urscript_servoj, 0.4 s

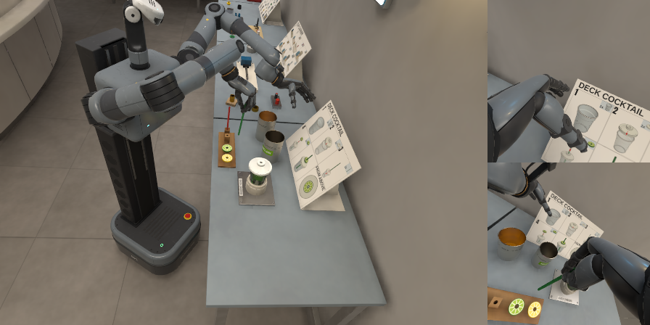R joints 121 28 -76 97 -96 79 -100, 386 193 292, 3 0 -100, 95 32 3, 0, tips 16 40 122, 24 49 124, 6 55 125, -13 47 121. L joints 65 124 -71 122 -131 36 -40, 550 447 253, 77 -28 -57, -35 -94 -1, 96, tips 17 13 122, 29 -106 123, 6 -107 125, -18 -107 121. Torso joints 647. Base. Camera 806 -683 960, -28 65 -71, 86 50 12
servoj([2.1044, 0.4865, -1.3222, 1.6888, -1.6801, 1.3769, -1.7473]) # right
rq_move(255) # right
set_thumb([0.016, 0.040, 0.122]) # right
set_index([0.024, 0.049, 0.124]) # right
set_middle([0.006, 0.055, 0.125]) # right
set_ring([-0.013, 0.047, 0.121]) # right
servoj([1.1319, 2.1652, -1.2408, 2.1277, -2.2846, 0.6258, -0.6976]) # left
rq_move(0) # left
set_thumb([0.017, 0.013, 0.122]) # left
set_index([0.029, -0.106, 0.123]) # left
set_middle([0.006, -0.107, 0.125]) # left
set_ring([-0.018, -0.107, 0.121]) # left
set_torso([0.647])
set_base([0.000, 0.000, 0.0000])

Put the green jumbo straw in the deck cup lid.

servoj([2.0427, 0.6615, -1.3169, 1.6408, -1.6719, 1.3434, -1.9819]) # right
set_thumb([0.018, 0.047, 0.120]) # right
set_index([0.023, 0.047, 0.122]) # right
set_middle([0.006, 0.052, 0.123]) # right
set_ring([-0.013, 0.048, 0.121]) # right
servoj([1.1319, 2.1649, -1.2406, 2.1274, -2.2842, 0.6268, -0.6979]) # left
set_index([0.029, -0.107, 0.123]) # left
